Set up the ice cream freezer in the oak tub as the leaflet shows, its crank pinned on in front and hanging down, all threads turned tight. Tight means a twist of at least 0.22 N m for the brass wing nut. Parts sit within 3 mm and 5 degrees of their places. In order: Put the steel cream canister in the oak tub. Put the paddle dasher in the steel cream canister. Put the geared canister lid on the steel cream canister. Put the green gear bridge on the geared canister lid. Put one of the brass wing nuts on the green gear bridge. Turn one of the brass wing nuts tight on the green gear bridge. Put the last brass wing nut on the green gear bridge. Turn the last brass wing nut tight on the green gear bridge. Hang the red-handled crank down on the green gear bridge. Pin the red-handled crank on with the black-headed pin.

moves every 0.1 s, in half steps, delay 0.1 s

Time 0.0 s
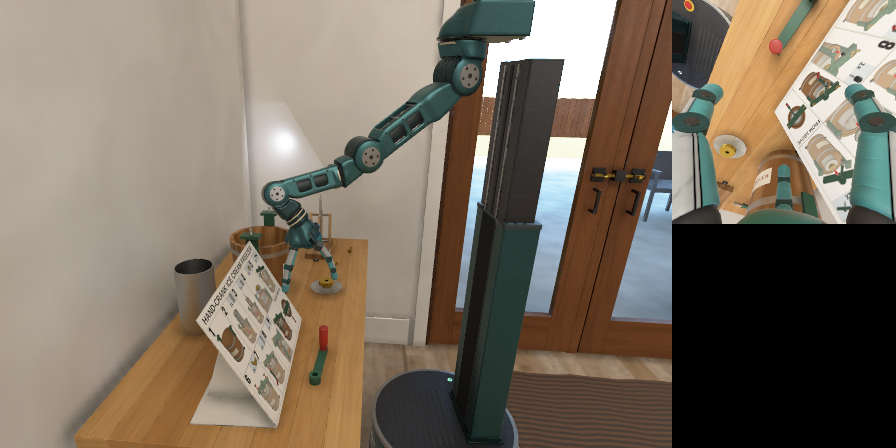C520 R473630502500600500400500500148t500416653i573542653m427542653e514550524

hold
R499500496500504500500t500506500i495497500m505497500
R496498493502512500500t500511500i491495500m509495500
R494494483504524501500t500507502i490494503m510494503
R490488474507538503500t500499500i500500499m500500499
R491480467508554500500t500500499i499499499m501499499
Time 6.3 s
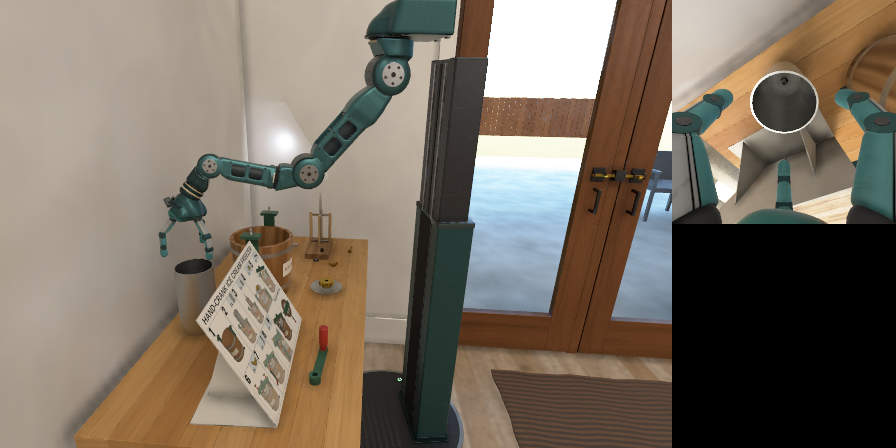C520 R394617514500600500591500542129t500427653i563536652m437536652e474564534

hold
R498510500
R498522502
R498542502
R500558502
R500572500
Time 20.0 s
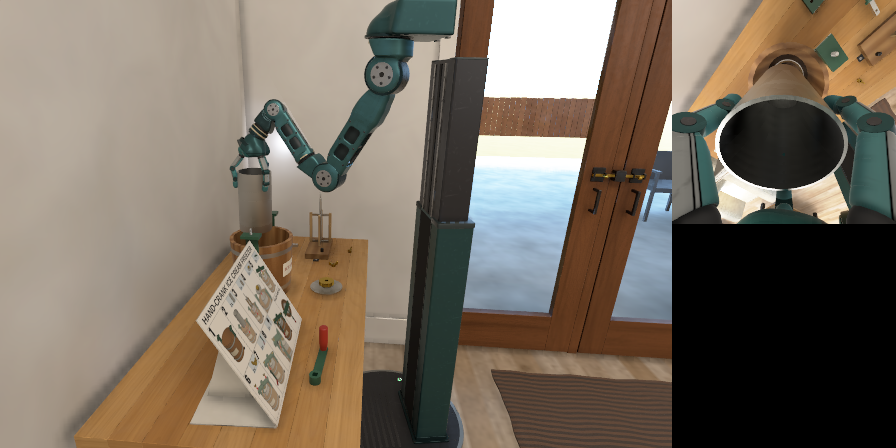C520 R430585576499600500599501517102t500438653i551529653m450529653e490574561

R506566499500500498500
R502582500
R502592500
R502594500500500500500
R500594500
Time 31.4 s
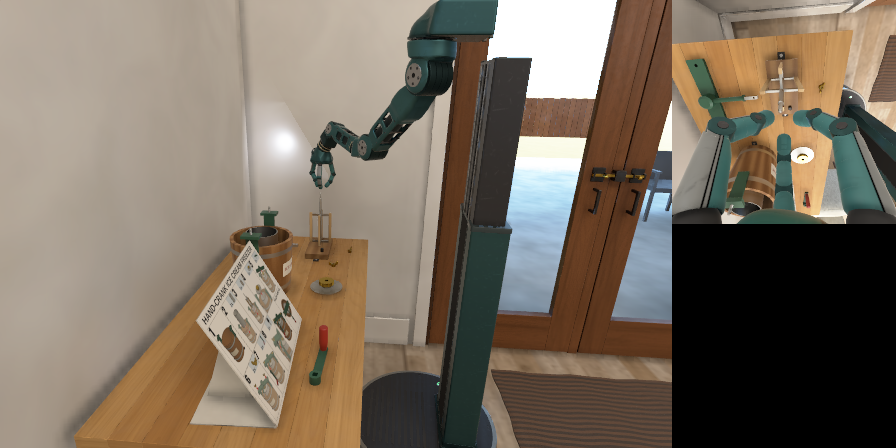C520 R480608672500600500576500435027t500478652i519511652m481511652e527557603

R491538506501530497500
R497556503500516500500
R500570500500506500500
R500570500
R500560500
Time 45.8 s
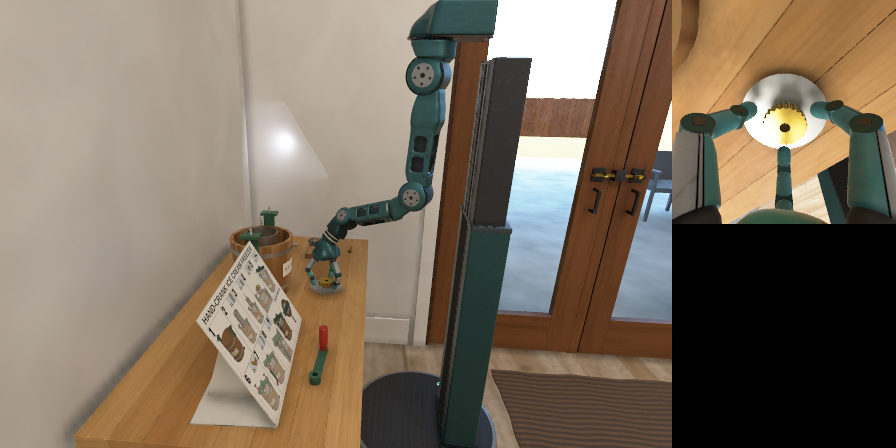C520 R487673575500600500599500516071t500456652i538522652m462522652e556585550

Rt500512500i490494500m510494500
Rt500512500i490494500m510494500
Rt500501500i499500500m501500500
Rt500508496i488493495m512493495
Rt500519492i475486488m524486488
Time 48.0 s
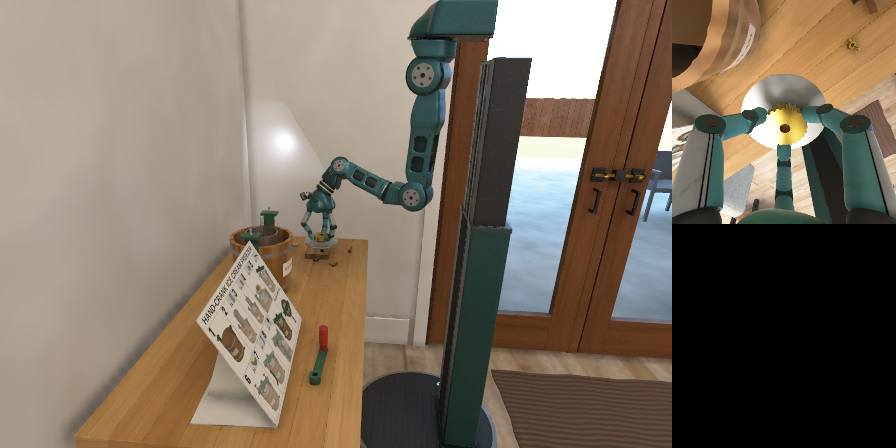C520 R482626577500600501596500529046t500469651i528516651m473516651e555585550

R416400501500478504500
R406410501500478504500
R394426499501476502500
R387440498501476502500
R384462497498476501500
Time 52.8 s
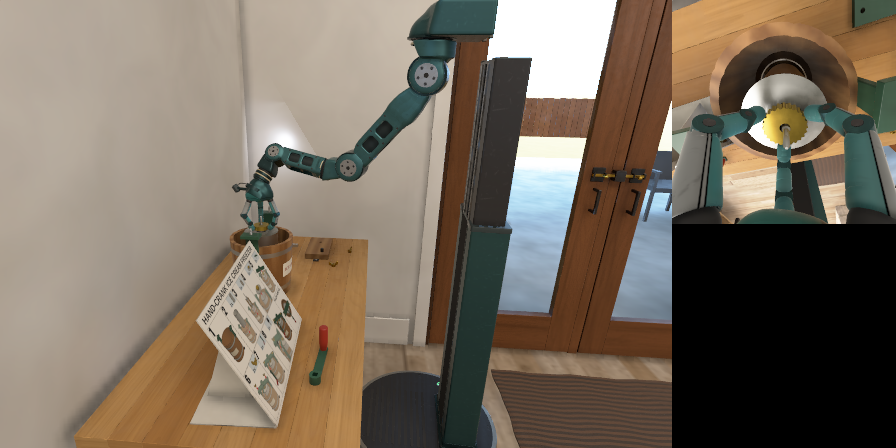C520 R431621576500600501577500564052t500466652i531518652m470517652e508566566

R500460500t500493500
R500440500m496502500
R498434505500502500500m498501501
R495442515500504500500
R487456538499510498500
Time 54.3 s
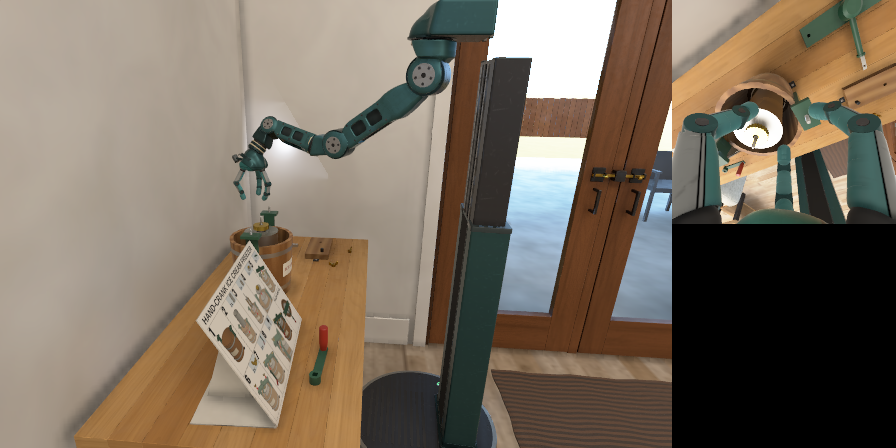C520 R423601601500600499590500543068t500457653i536521652m464521653e497551579

B501500499
B508500490
B522500475
R497502503 B537499456
B549497442
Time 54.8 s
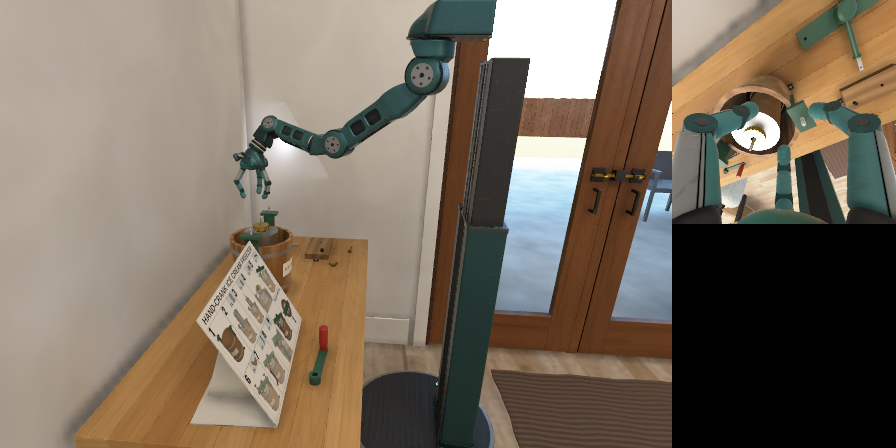C520 R422600605499600500591501541068t500457653i536521652m464521653e495551582

R489510510 B557496432
B560496431
B557497435
B549497444
B537498457
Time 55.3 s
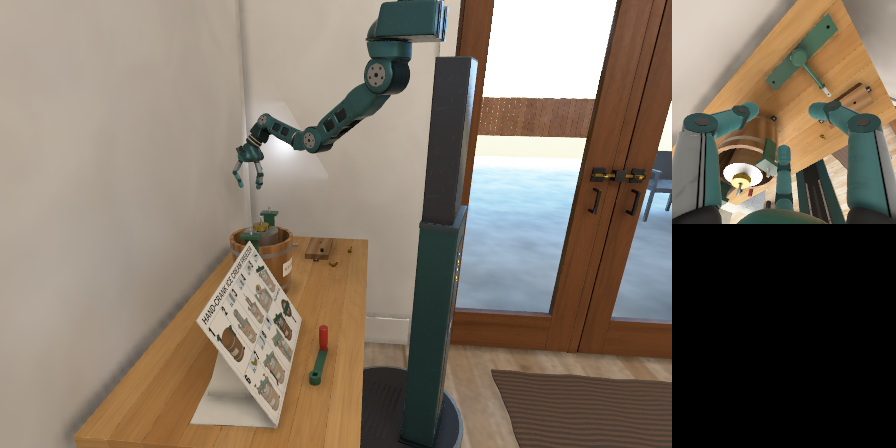C520 R411601648500600499598500519068t500457653i536521652m464521653e479551608

B522499475
R505496493
R502494490
hold
hold
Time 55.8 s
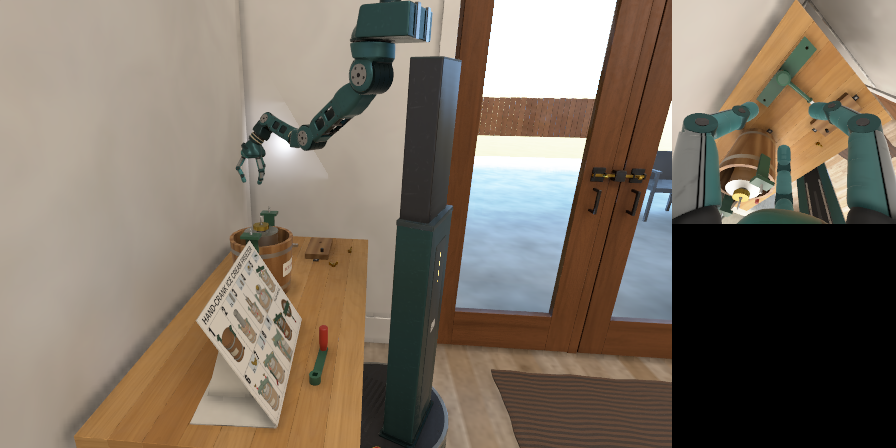C520 R410601663500600499599500511068t500457653i536521652m464521653e474551618

R500502503
hold
hold
hold
hold
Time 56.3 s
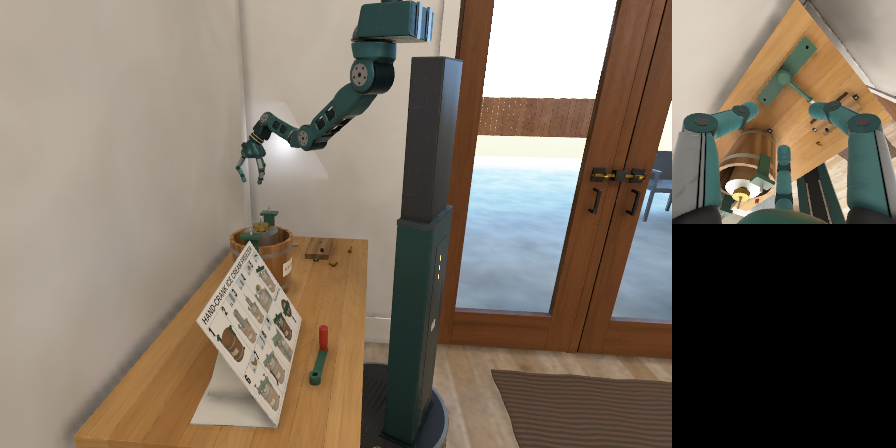C520 R410601663500600499599500511068t500457653i536521652m464521653e474551617

hold
hold
R498506501
R498516501e500514500
R500526500e500528500
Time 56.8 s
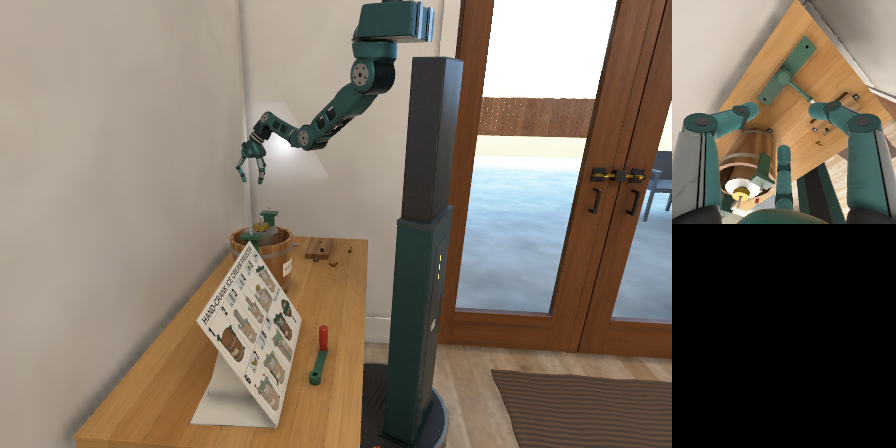C520 R411601663500600500599500511068t500457653i536521652m464521653e474551617

R502534499e500540500
R500542500e500542500
R500554500e502546499
R500556500e502546499
R500550500e500544500
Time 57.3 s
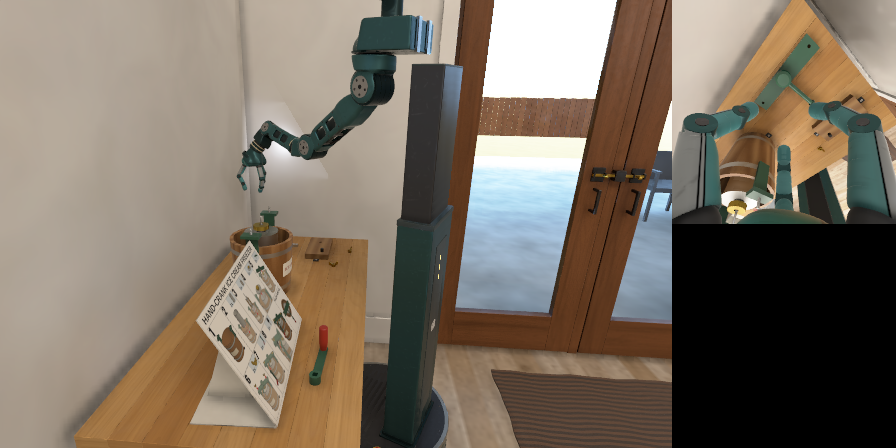C520 R411611663500600500599500511068t500457653i536521652m464521653e474561617

R500544500e500544500
R500542500e500544500
R500540500e500544500
R500542500e500544500
R500544500e500544500
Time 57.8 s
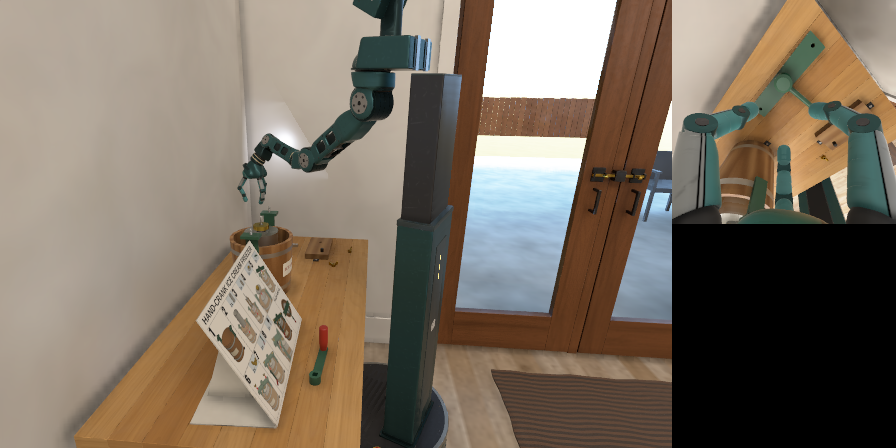C520 R411623663500600500599500511068t500457653i536521652m464521653e474572617

R500544500e500544500
R500544500e500544500
R500542500e500544500
R500544500e500544500
R500546500e500544500
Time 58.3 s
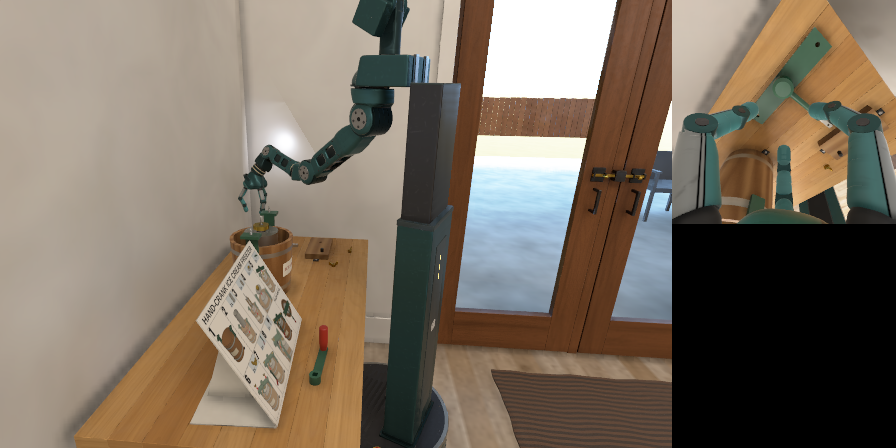C520 R411634663500600500599500511068t500457653i536521652m464521653e474584617

R500544500e500544500
R500542500e500544500
R500542500e500544500
R502544499e500544500
R502542499e500544500
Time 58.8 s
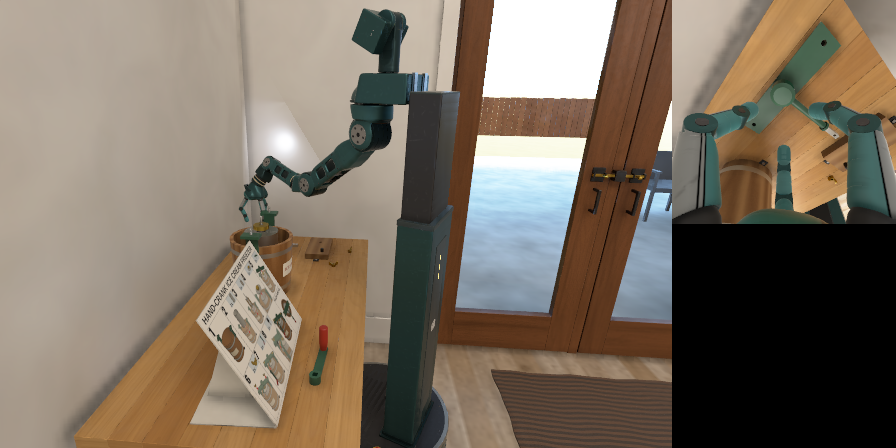C520 R411646663500600500599500511068t500457653i536521652m464521653e474595617

R500536500e500542500
R500524500e498536501
R500512500e498522501
hold
hold
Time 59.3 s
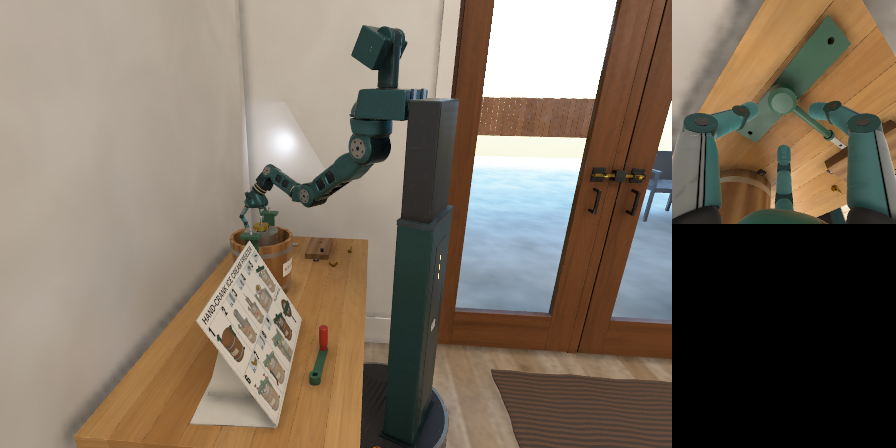C520 R411653663500600500599500511068t500457653i536521652m464521653e474604617

hold
hold
hold
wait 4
R497502500500508500500
R496506501500514500500
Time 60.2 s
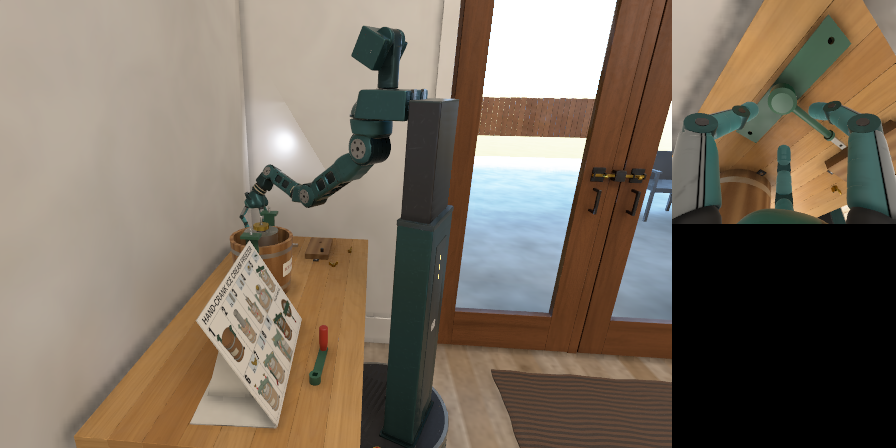C520 R411654662500600500599500511068t500457653i536521652m464521653e474604617

R494524502500520500500
R494544502502524499500
R496560501502518499500
R497562500500510500500
R499556498
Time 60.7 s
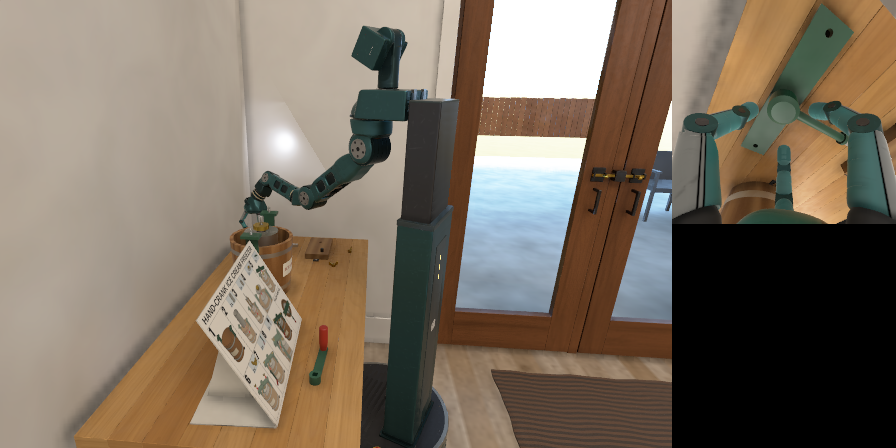C520 R410661663500600500600500495068t500457653i536521652m464521653e474606616

R499544498501500502500
R500530500
R500522500
hold
hold
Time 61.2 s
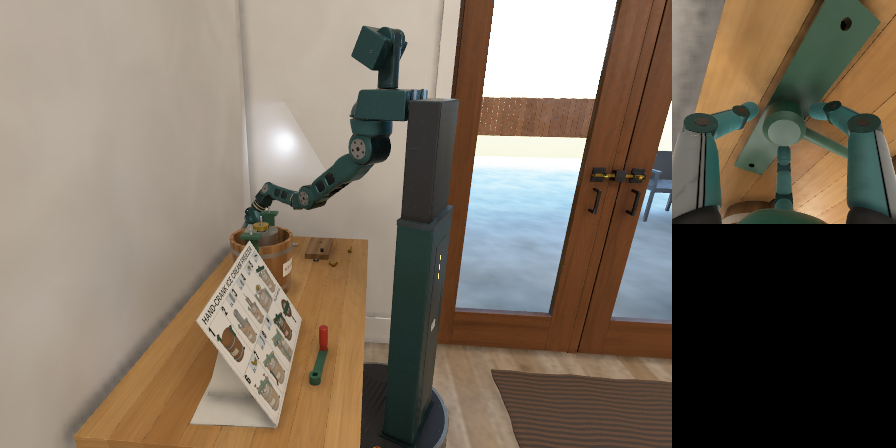C520 R410672663500600500600500494068t500457653i536521652m464521653e474606616

R500500500
Rt500506500i496498501m505497500
Rt500512500i491495501m510494500
Rt500513500i490494501m511494500
Rt500512500i489494500m510494500
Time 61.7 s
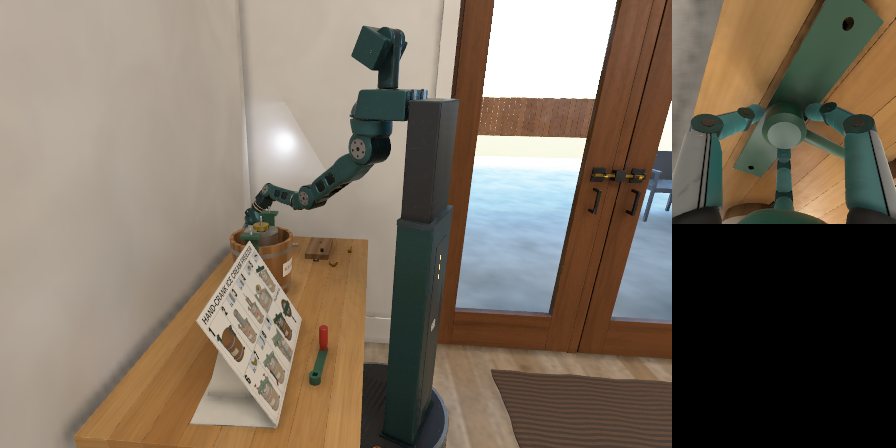C520 R410673663500600500600500494053t500466653i531518653m470517653e474606616

Rt500507498i492495497m508495497
Rt500516493i480488490m519489490
Rt500525487i469482481m529483482
Rt500526487i469482481m530483482
Ri469482481m530483482
hold
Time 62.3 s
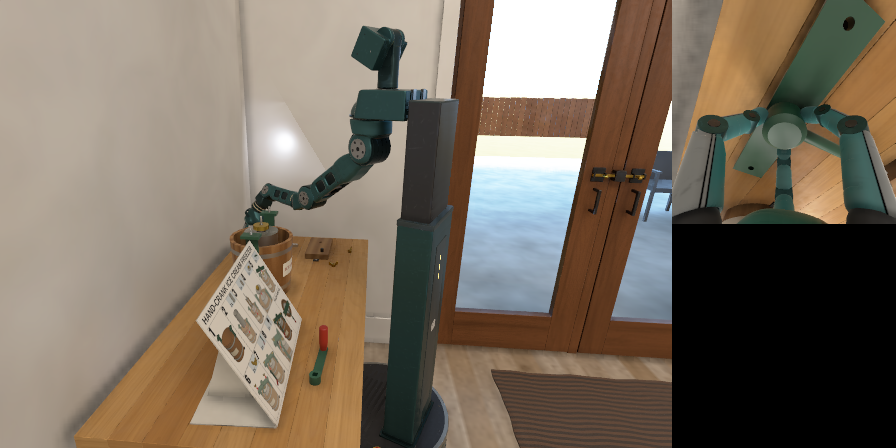C520 R409673663500600500600500494043t500470652i527515652m475514652e474606616

hold
R500490500
R500482500
R500464500
R498442501
R499416498
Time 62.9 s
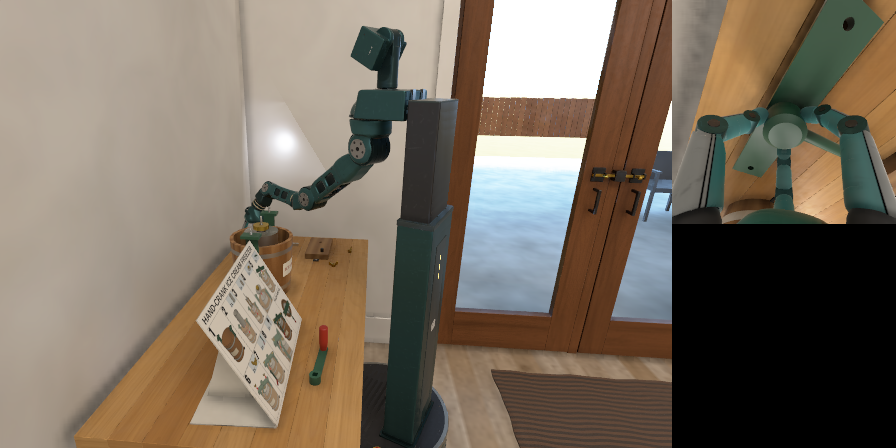C520 R410669663500600500600500494043t500471652i527515652m475515652e474607615

R499402496
R496390493
R496384490
R497378487
R498376483499500498500
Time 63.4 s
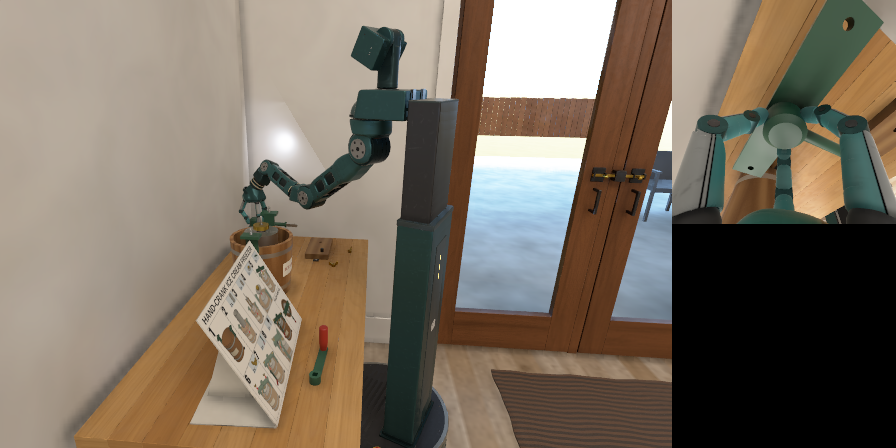C520 R409644661500600500600500494043t500471652i527515652m475515652e473605615

R498376483
R500378482
R501380480
R503382479
R504390480
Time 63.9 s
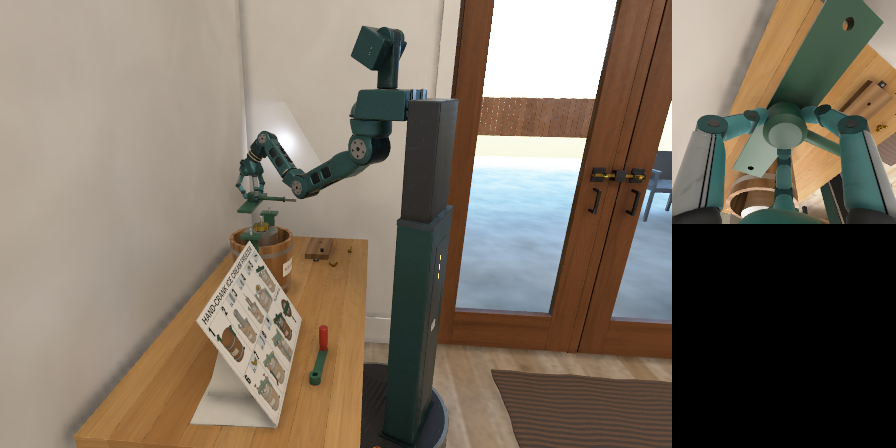C520 R409618657500600500600500494043t500471652i527515652m475515652e467596618

R505400482
R505418485500502500500
R502434487
R502454490
R502470493
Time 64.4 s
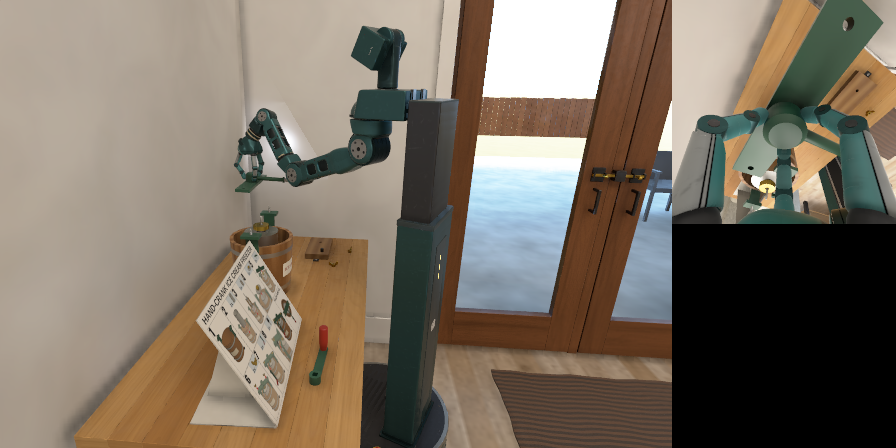C520 R409595653499600500600500493043t500471652i527515652m475515652e462585621

R503484497
R503490497i468481481m530483482
hold
hold
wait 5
R503494497 B496500495
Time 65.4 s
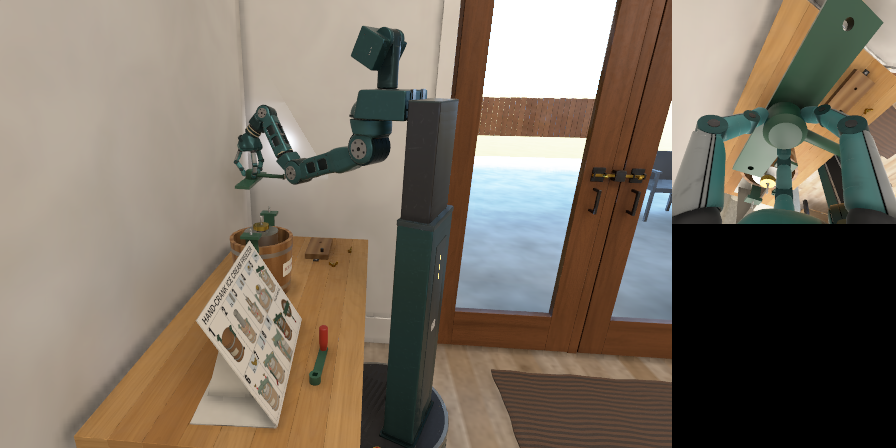C520 R410593652500600500600500493043t500471652i527515652m475515652e461583621

B485500482
R506492498 B470501462
R511488498 B456503439
B448504425
R516486501 B447505425
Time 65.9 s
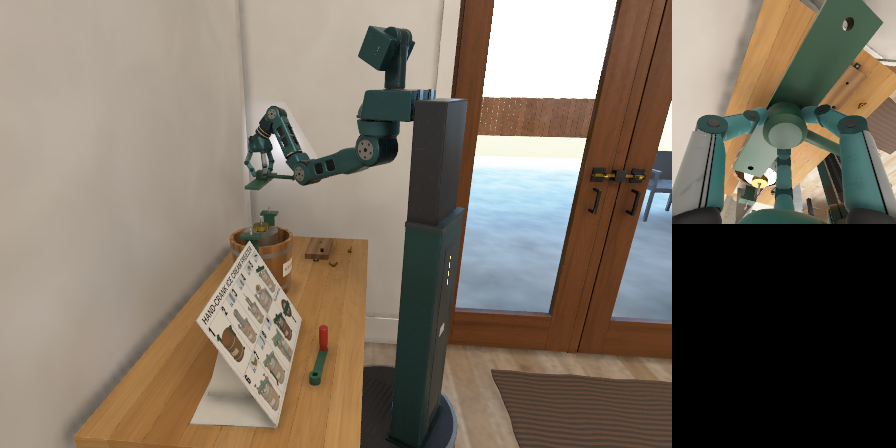C520 R420594654500600499599499488043t500471652i527515652m475515652e475583621

B451505432
R494496498 B462504446
B477503468
R489498498 B489502490
R490500501499500497500 B490502513
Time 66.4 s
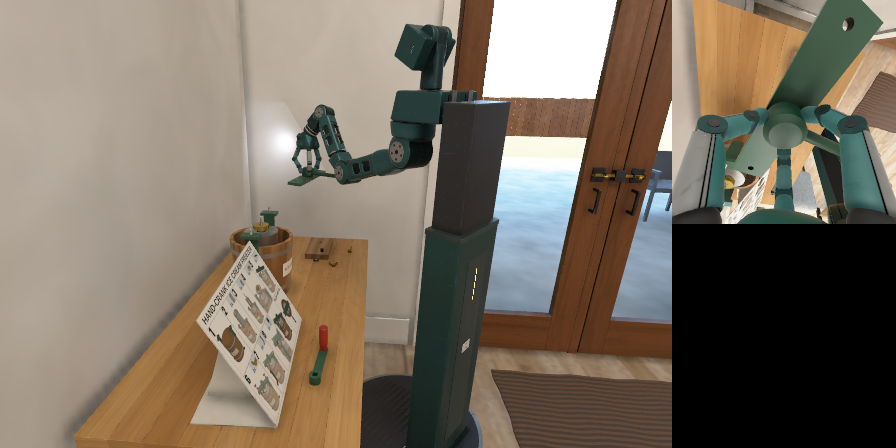C520 R467592665499600500594501466043t500471652i527515652m475515652e508583622

B483502533
R498492492 B472501549
B464500563
R506484485i469480481 B458499572
Ri469480481 B455499576
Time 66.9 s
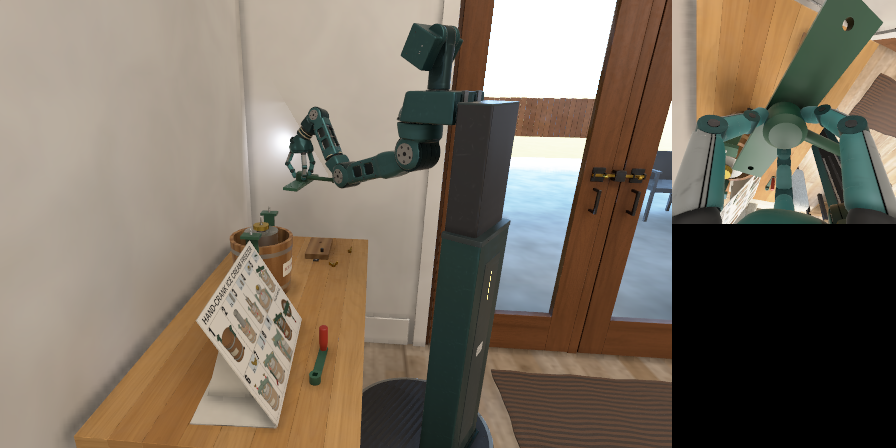C520 R461594651500600499597499475043t500471652i527515652m475515652e506583607

Ri469480481 B455498576
Ri469480481 B458498574
R501494501500498500500t500525489i469480481 B463499566
Ri469480481 B470499552
R502494503500500500500i469480481 B479500538
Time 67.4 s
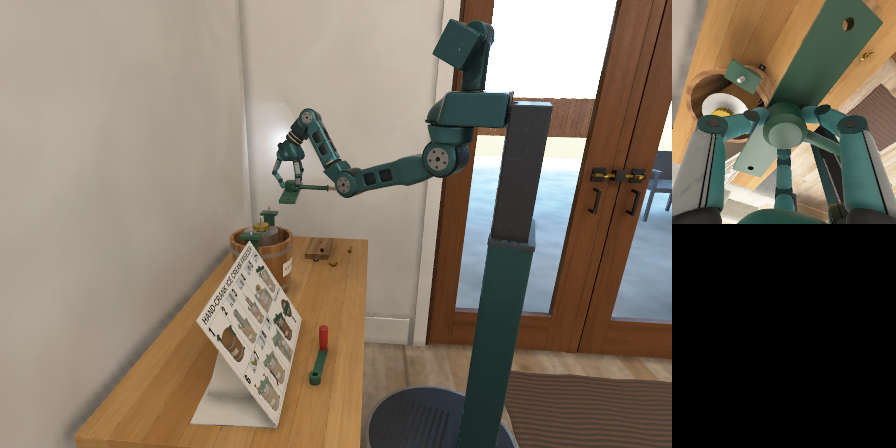C520 R455593607500600500600500500043t500471652i527515652m475515652e509583577

Ri469480481 B490500521
R499498506i469480481m531483482
R497498507i469480481
Ri469480481
Ri469480481
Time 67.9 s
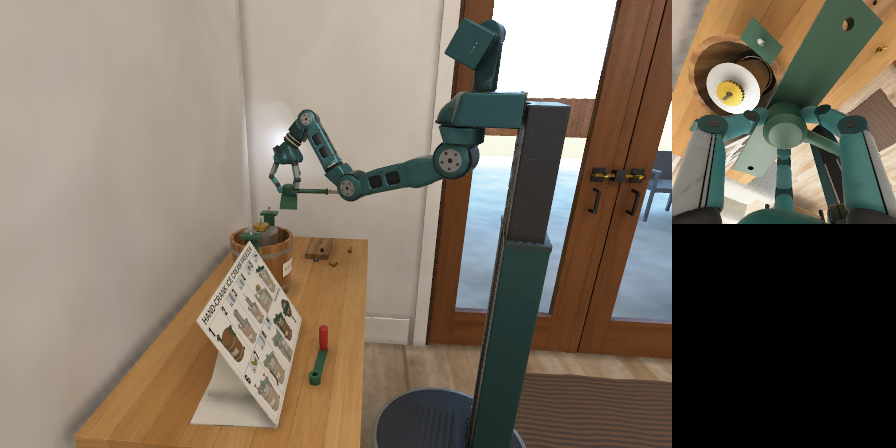C520 R454593592500600500600500509043t500471652i527515652m475515652e510583569

Ri469480481
Ri469480481m531483482
Ri469480481m531483482
Ri469480481m531483482
Ri469480481m531483482
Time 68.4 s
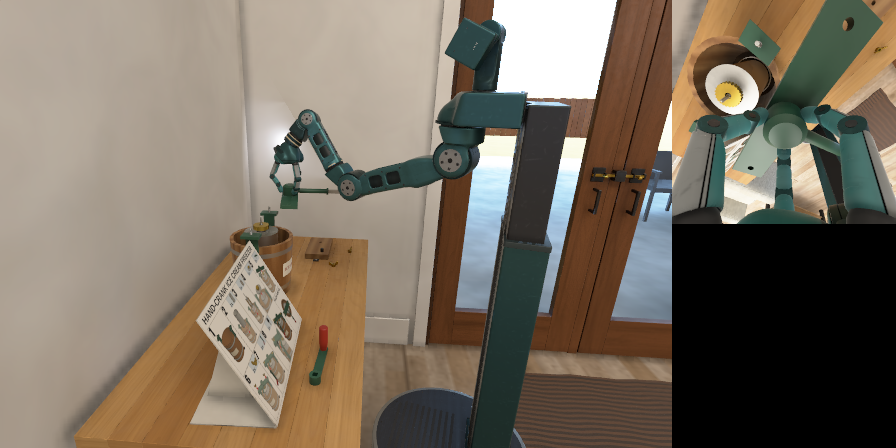C520 R455593593500600500600500509043t500471652i527515652m475515652e510583570

R503492498i469480481m531483482
R503496498i469480481m531483482
R502508499i469480481m531483482e498512501
R502526499i469480481m531483482e498528501
R502538499i469480481m531483482e498540501
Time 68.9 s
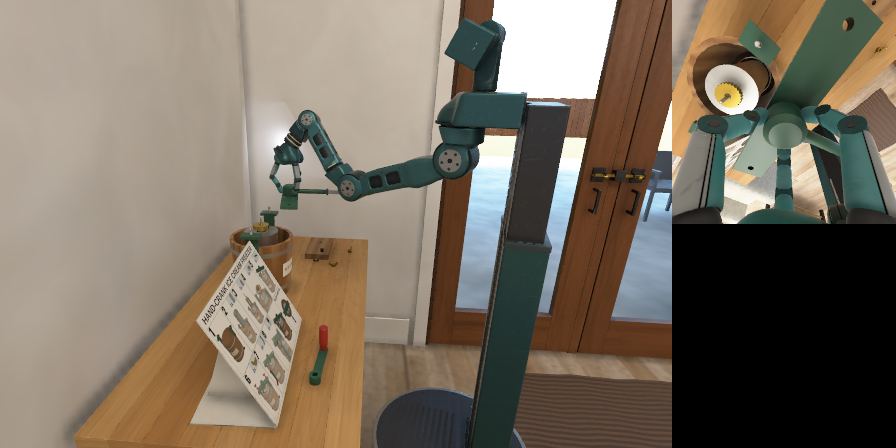C520 R455594593500600500600500509043t500471652i527515652m475515652e510584570

R502536499i469480480m531483482e498538501
R502526499i469480480m531483482e498530501
R502508499i469480481m531483482
Ri469480481m531483482
Ri469480480m531483482
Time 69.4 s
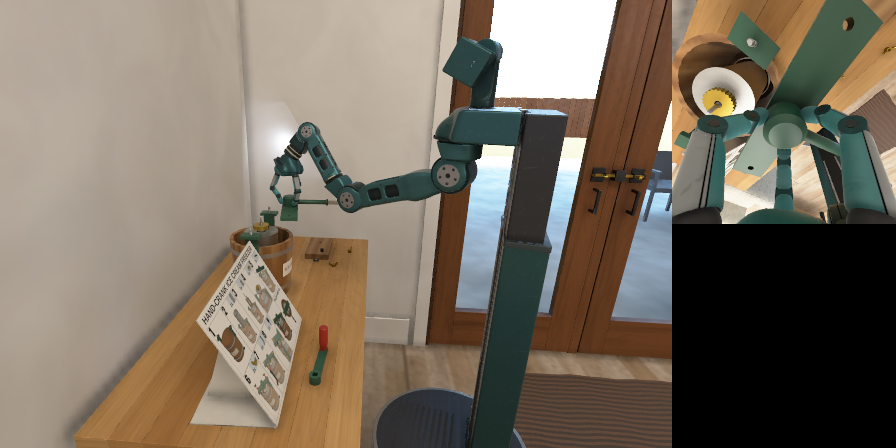C520 R455603593500600500600500509043t500471652i527515652m475515652e510593570

Ri469480480m531483482
Ri469480480m531483482
R502492499i469480480m531483482
R498490497i469480480m531483482
R490486492i469480480m531483482
R476480485501502502500i469480480m531483482
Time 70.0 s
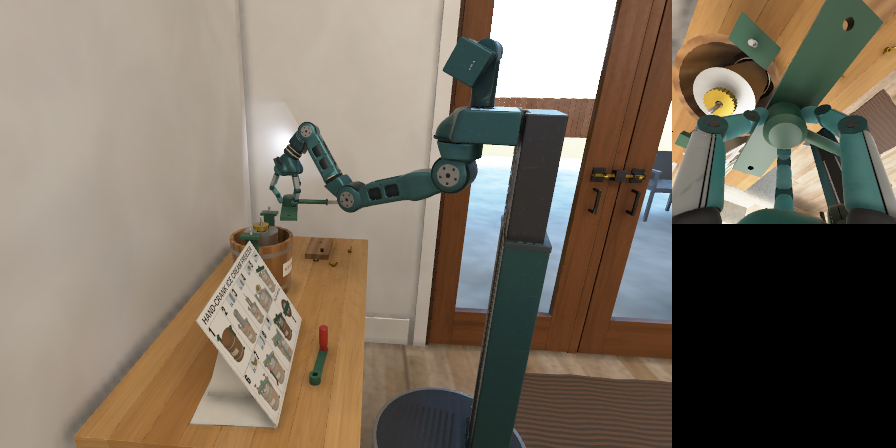C520 R454603593500600500600500509043t500471652i527515652m475515652e510593570

R464474478501504502500i469480480m531483482
R451468467503506501500i469480480m531483482
R441468457503506501500i469480480m531483482
R434476449504506502500i469480480m531483482
R436488448503508501500i469480480m531483482
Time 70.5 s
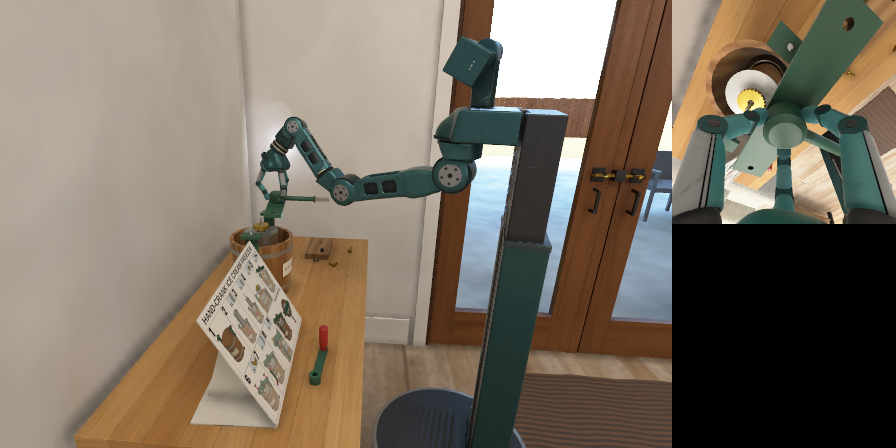C520 R442597585499600501600501505043t500471652i527515652m475515652e504586565

R450506456500514500500i469480480m531483482
R465516468497516499500i469480480m531483482
R482518483497514499500i469480480m531483482
R492508491500510500500i469480480m531483482
R500500496500506500500i469480480m531483482
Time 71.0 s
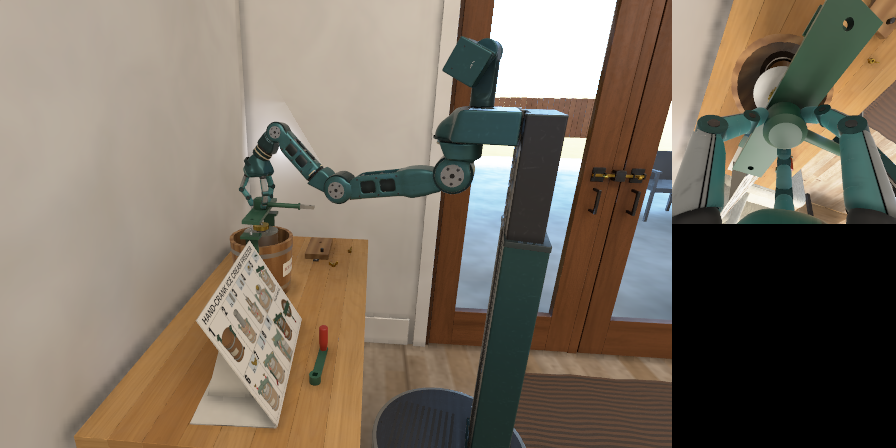C520 R432601577500600500600500493043t500471652i527515652m475515652e499581556

Ri469480480m531483482
Ri469480480m531483482
Ri469480480m531483482
R503494501i469480480m531483482
Ri469480480m531483482
Ri469479480m531483482
Ri469479480m531483482
Ri469479480m531483482
Rt500524489i469479480m531483482
Ri469479480m531483482
Ri469479480m531483482
Ri469479480m531483482
Ri469479480m531483482
R503490501i469479480m531483482
Ri469479480m531483482
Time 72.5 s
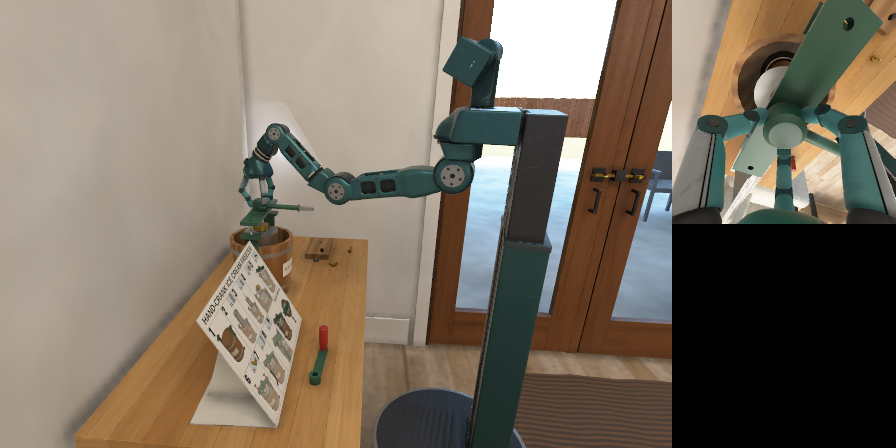C520 R431602576500600500600500492043t500471652i527515652m475515652e499582556

Ri469479480m531483482
R503494498i469479480m531483482
Ri469479480m531483482
R501496497501500497500i469479480m531483482
R501498497i469479480m531483481
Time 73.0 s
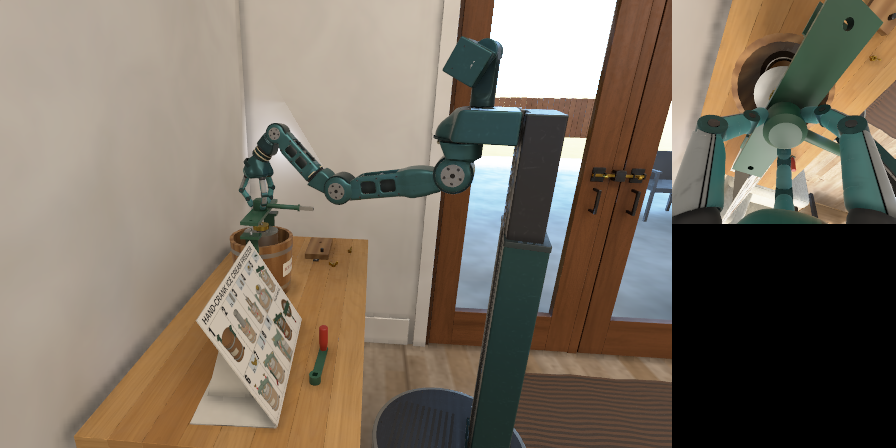C520 R431601576500600500600500492043t500471652i527515652m475515652e499582556

R502500499500500496500i469479480m531483481
R502504499501502497500i469479480m531483482
R500504500i469479480m531483482
R502506499i469479480m531483482
R502504499i469479480m531483481
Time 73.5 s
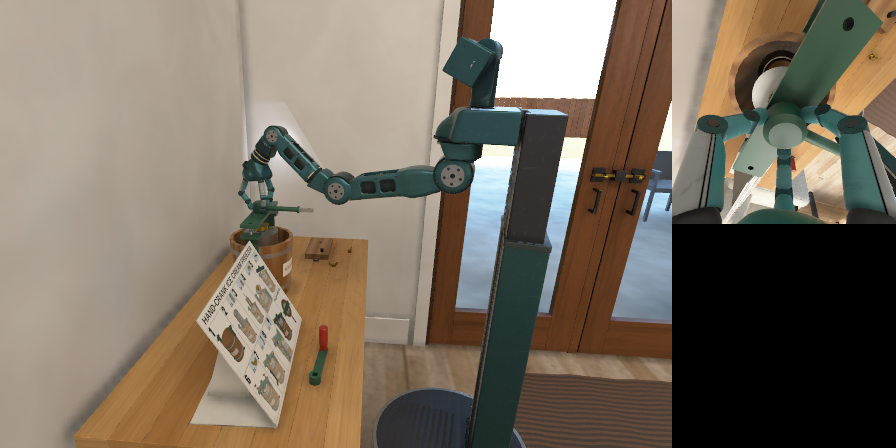C520 R431604576503600500600498491043t500471652i527515652m475515652e499582555

R503506498i469479480m531483481
R503504498i469479480m531484482
R503506498i469479480m531484482
R502504499i469479480m531484481
R502504499i469479480m531484481
